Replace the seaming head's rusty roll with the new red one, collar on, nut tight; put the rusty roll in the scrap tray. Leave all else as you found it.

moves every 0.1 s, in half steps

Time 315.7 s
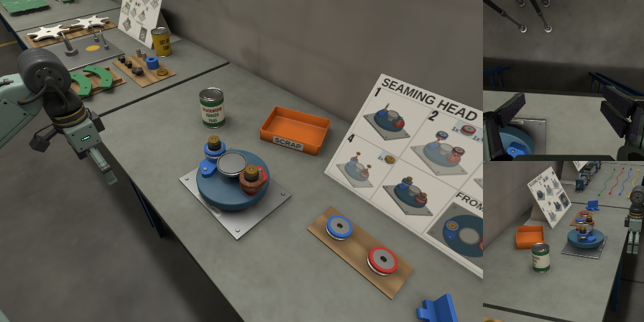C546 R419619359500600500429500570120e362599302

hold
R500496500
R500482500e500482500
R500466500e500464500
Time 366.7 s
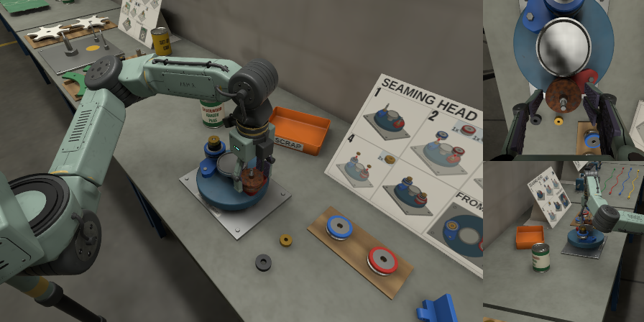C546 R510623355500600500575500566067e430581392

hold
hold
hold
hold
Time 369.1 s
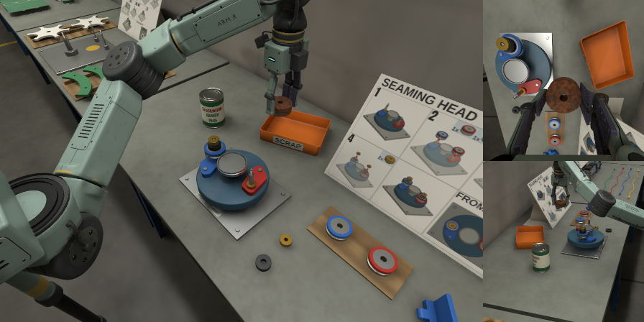C546 R528594389499600499575501566056e447571385

R546558585
R544564580
R541570578
R538574571e537534496
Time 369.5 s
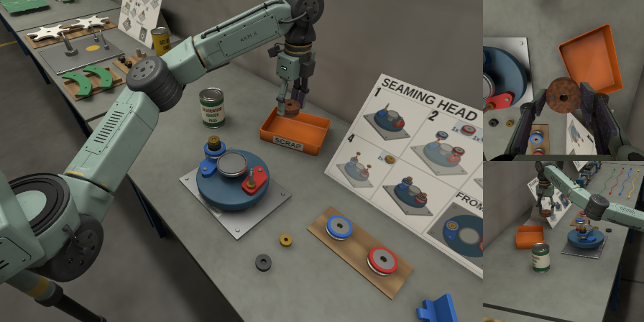C546 R538609408499600499575501567056e456578385

R537578567e538534494
R535582563e539540491
R533588558e541544490
R527592547e534548493
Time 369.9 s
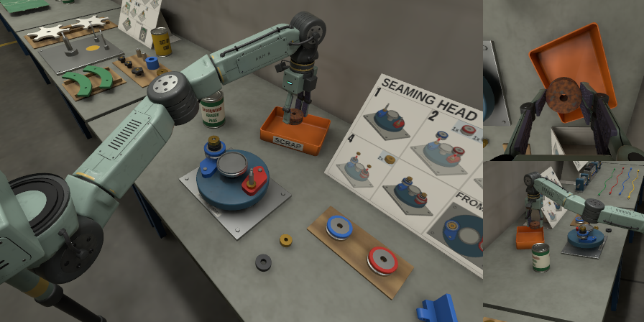C546 R545627421499600499575501567056e466586383

R521594537e525546497
R513576523e509536501
R507558512e500528504
R503536503e493518505
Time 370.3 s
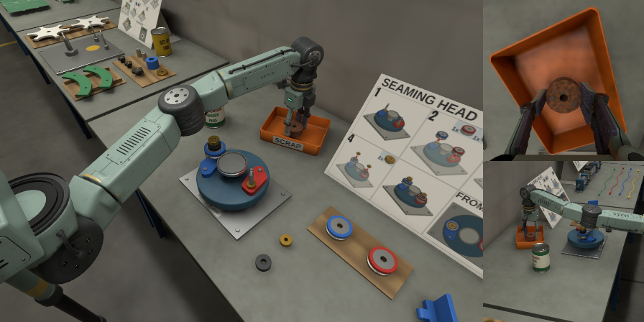C546 R548643425500600500575500566056e469595383

R500520500
R500506500
hold
hold
R500502500499500498518
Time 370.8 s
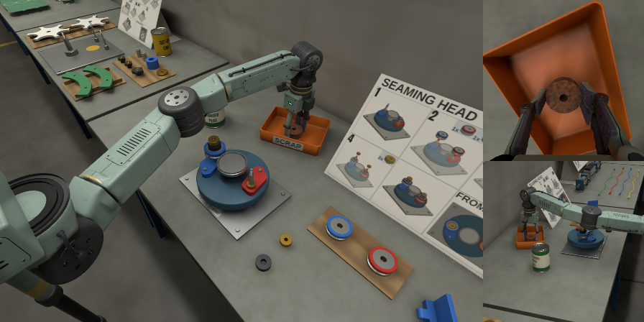C546 R548644426500600500575500566056e469596384

hold
hold
hold
hold
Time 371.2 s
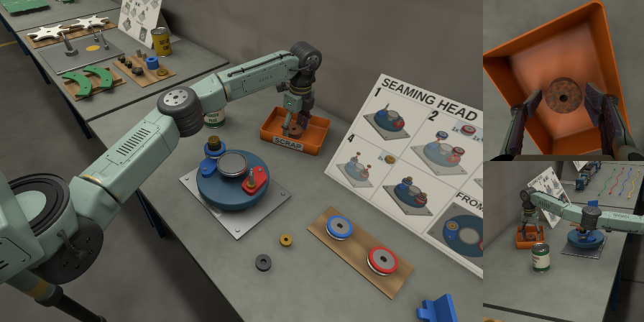C546 R548644426501600500575500566075e468596384

hold
R499490498
R499472498
R499446496
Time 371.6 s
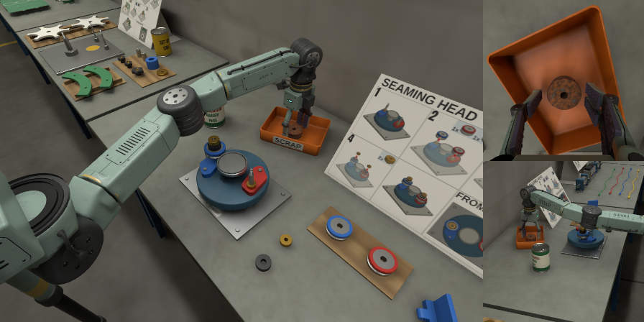C546 R548642425500600500575500566075e468595384

R498424490
R496408474
R495398453e491446493
R492402430e478446498
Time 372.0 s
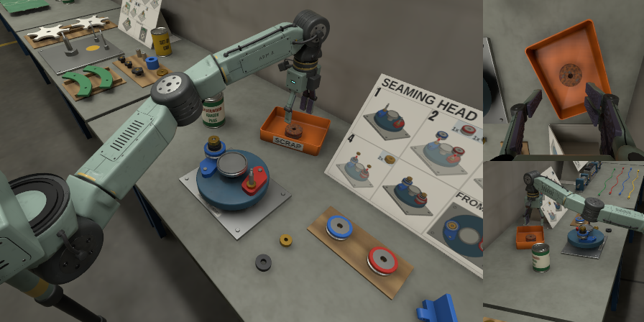C546 R547621418501600500575499566075e468586382

R493420410e471458503
R497440394e475468503
R504458383e486478501
R510474378499500503503e498484494
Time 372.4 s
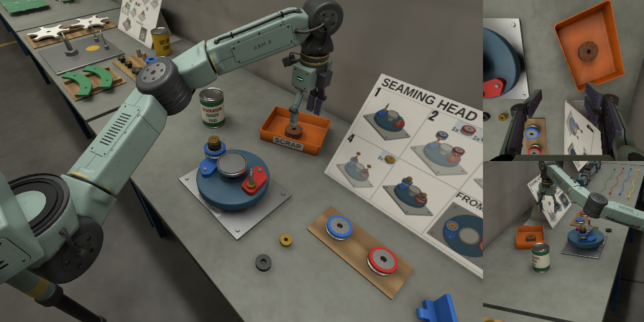C546 R547609395501600501575499566075e462579382

R520486374e511488489
R526498378e524496484
R534506377e537502479
R540512377e543502473
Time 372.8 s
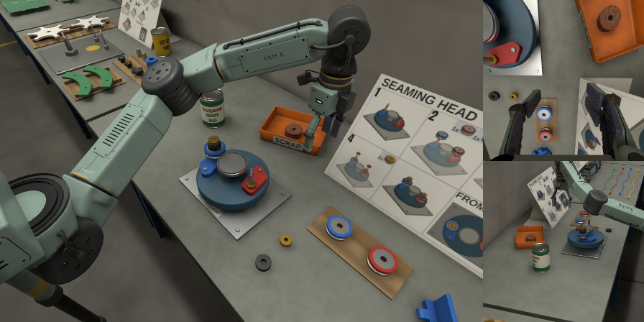C546 R553608370500600501575500567078e467577379

R545518378e552502467
R549524382e556506461
R553530387e561514457
R555534393e561516453
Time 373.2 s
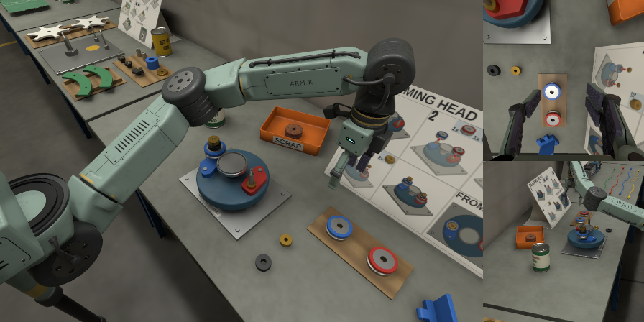C546 R563614345500600500575500567078e479578371

R557538392e563514446
R554542397e561518442
R558550396e561524436
R554552408e555526438
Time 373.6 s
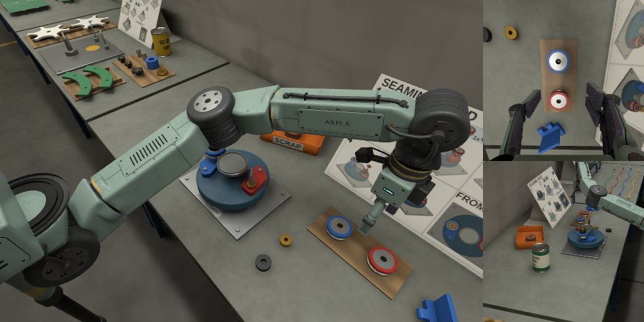C546 R574622326499600500575501567078e492582358

R548554419e547526443
R535548446
R519540471
R508528488
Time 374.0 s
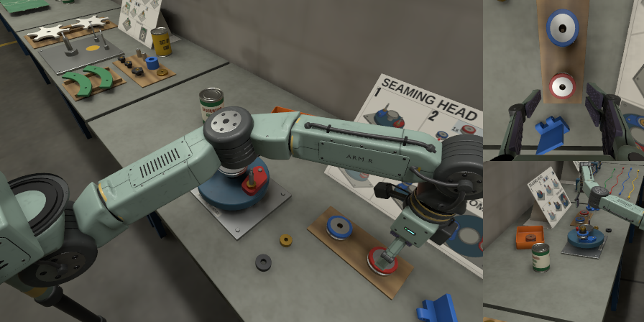C546 R581633313499600500575500567078e500587349

hold
hold
hold
hold
hold
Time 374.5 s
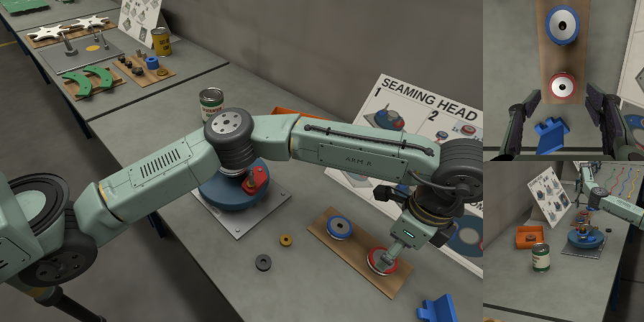C546 R581633313500600500575500566078e500588349

R496514501
R494528500
R494540502
R498540501
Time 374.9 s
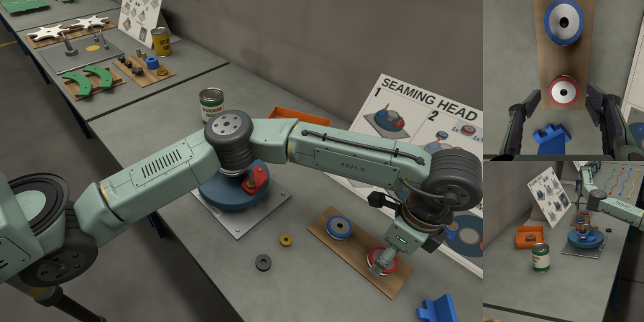C546 R580640313500600500575500566078e500591351

R500534500
R500524500e496508506
R500512500e495500504
hold
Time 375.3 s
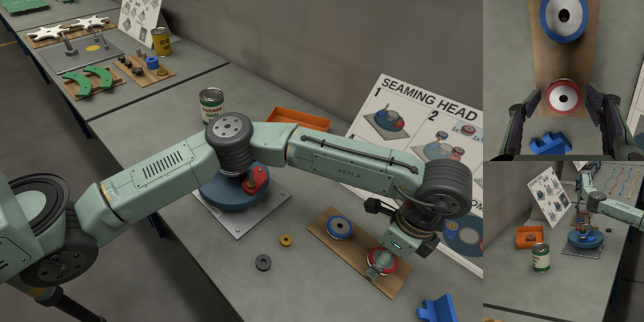C546 R580644313500600500575500566078e500593352

hold
R500500500500500500468
hold
hold
hold
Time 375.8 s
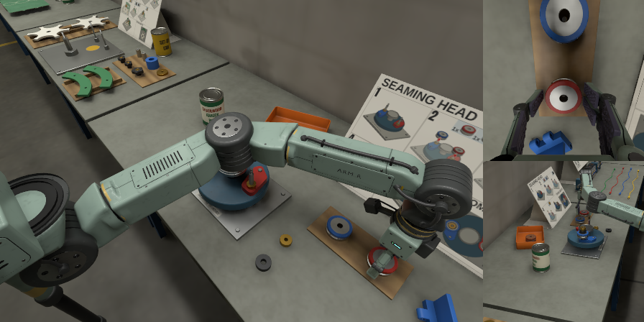C546 R580644313500600500575500566070e500593352

hold
hold
hold
hold
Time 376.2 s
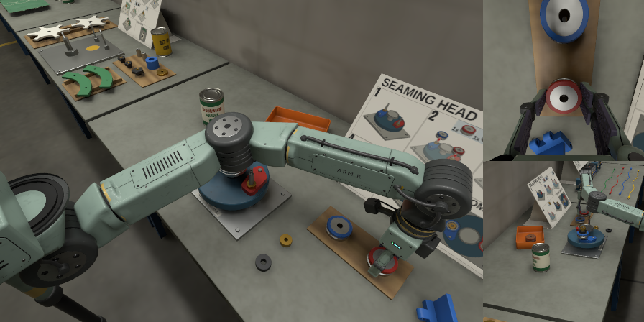C546 R580644313500600500575500566057e500593352

hold
hold
R500484500
R500466500
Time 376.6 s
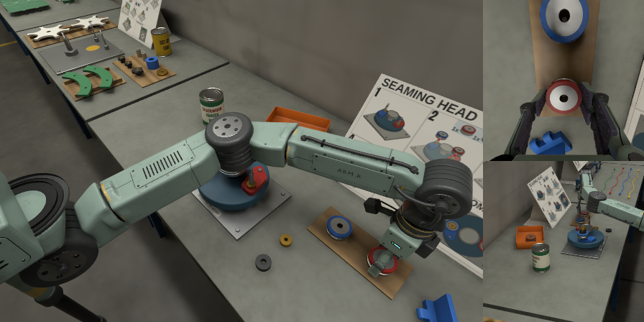C546 R580643313500600500575500567056e500593352

R498442501
R493426505
R479412512e481456507
R463408521e471448520
